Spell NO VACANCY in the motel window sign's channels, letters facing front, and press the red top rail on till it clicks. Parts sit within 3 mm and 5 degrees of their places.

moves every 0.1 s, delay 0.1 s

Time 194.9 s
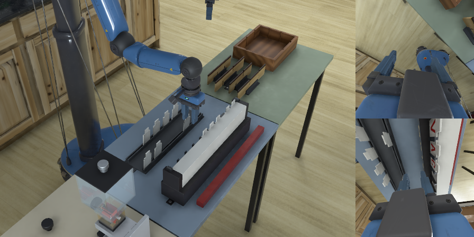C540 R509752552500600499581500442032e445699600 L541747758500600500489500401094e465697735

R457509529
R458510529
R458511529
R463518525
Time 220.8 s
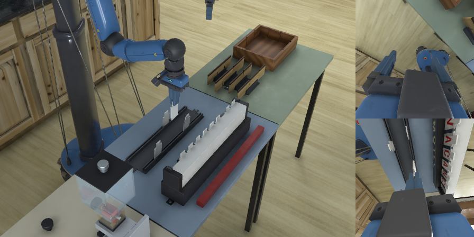C540 R496737555499600501581501442003e436701605 L541747758500600500489500401094e465697735

R501497444
R501497444
R501497444
R500497445
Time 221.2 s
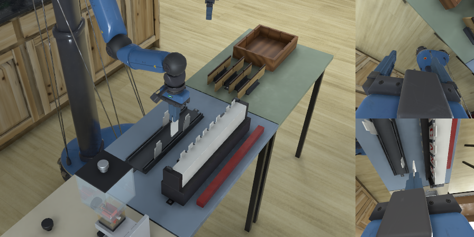C540 R496736531499600501582501442003e445696591 L541747758500600500489500401094e465697735

R500496445
R501498447
R501504457
R501511470
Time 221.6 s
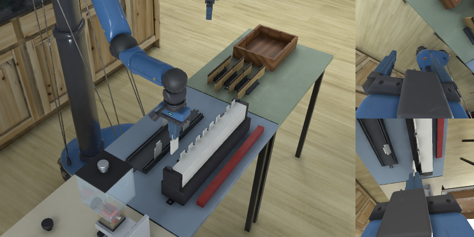C540 R497735507499600501581501442003e451686574 L541747758500600500489500401094e465697735

R501511484
R500508495
hold
hold
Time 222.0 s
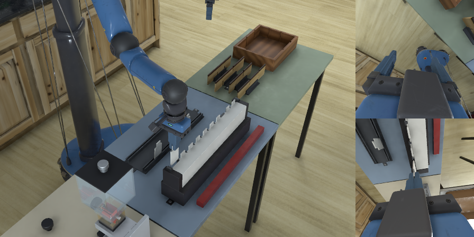C540 R497740501499600500581501442003e453682568 L541747758500600500489500401094e465697735

hold
hold
R501504500
R502508500
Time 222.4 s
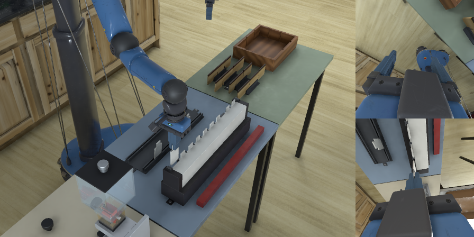C540 R497740502500600500582500442003e453682568 L541747758500600500489500401094e465697735

R502511500
R501514500500500499500
R500522501
R500529500
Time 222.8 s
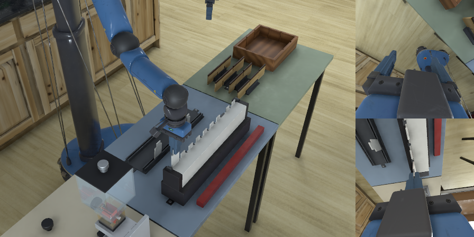C540 R497746501500600500581500442003e453681568 L541747758500600500489500401094e465697735

R500529500
R500525500
R500517500
R500508500
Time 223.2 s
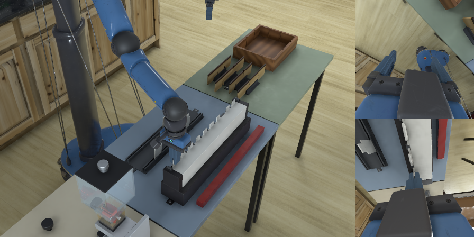C540 R497758502500600500582500442003e454680566 L541747758500600500489500401094e465697735

R500503500
hold
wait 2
R500500500500500500537
hold
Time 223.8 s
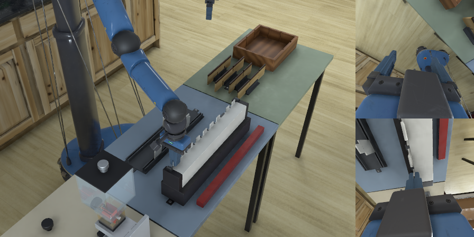C540 R497759502500600500581500442003e455679566 L541747758500600500489500401094e465697735

hold
hold
hold
hold
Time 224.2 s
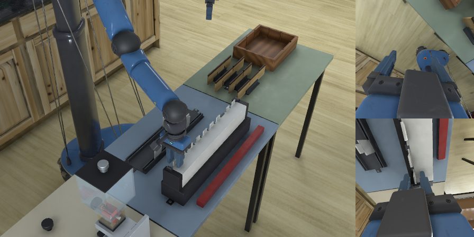C540 R497759502500600500581500442036e455679566 L541747758500600500489500401094e465697735

R500494501
R500483501
R493476503500503500500
R483473509500509500500
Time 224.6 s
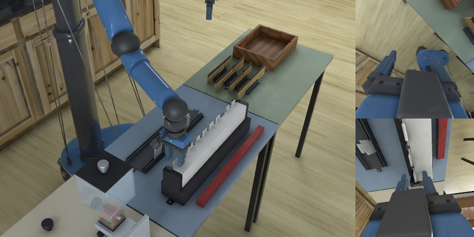C540 R497756502500600500582500442040e454680567 L541747758500600500489500401094e465697735

R472480516500514500500
R465490520500517500500
R461497522501519501500
R461500522501520501500
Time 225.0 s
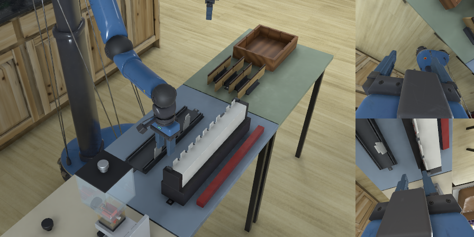C540 R487747507501600499569499428040e445690576 L541748758500600500489500401094e465697735

R464501520501519500500
R469500518501516500500
R477500513500511500500
R487500507500507501500
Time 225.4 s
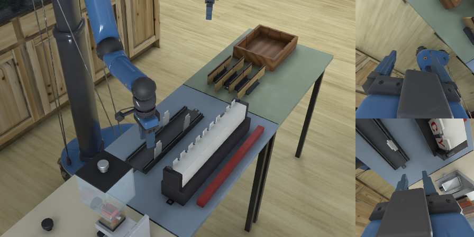C540 R471747516501600500547500412040e435697587 L541747758500600500489500401094e465697735

R494500503
hold
hold
hold
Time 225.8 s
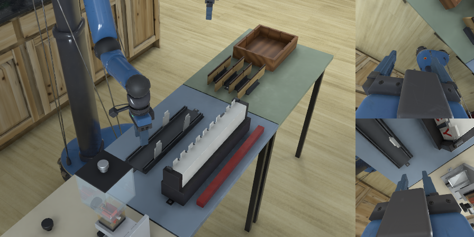C540 R468747518500600500541500409040e433698590 L541747758500600500489500401094e465697735

hold
B500498503
B501493513
B504485528
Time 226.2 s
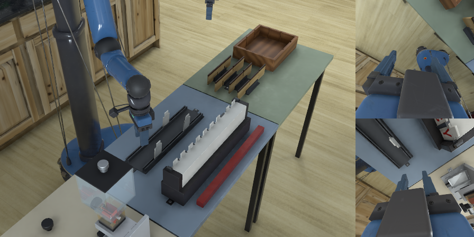C540 R468747518500600500542500409040e434698589 L541748758500600500489500401094e465697735

B506477542
B508471553
B510466562
B511462568
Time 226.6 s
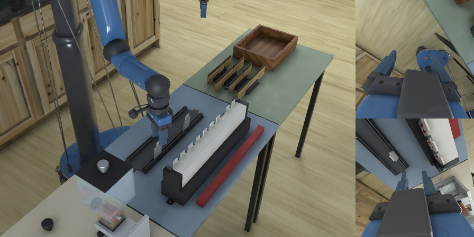C540 R487747518500600500552500415040e445698584 L531748765500600500501500400094e459697732

B511461572
B512462572
B511464569
B510466563
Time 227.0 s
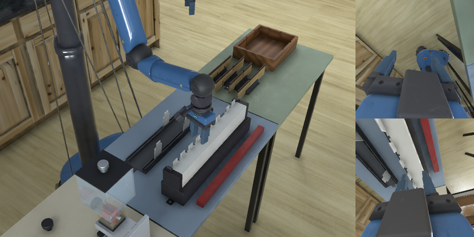C540 R523747521500600500569500428040e467698577 L513747772500600500522500403094e449697725

B508471555
B507477544
B504484530
B502491516
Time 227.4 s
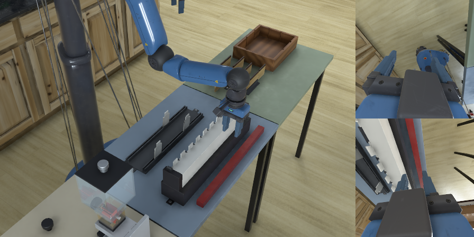C540 R550748530499600500581501441040e485698576 L498747775500600500539500408094e442697719

hold
hold
hold
hold
